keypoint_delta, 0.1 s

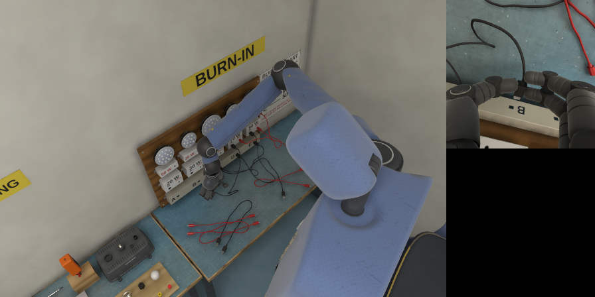R -159 1319 940, -9 98 18, -61 9 -79, 8, tips 0 -16 159, 15 14 158, -15 16 161. Base. Camera 1424, -6 73 68, 100 8 0

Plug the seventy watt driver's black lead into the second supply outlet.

R478526528490501494501499506t500515491i500493496m500484492 B500500500
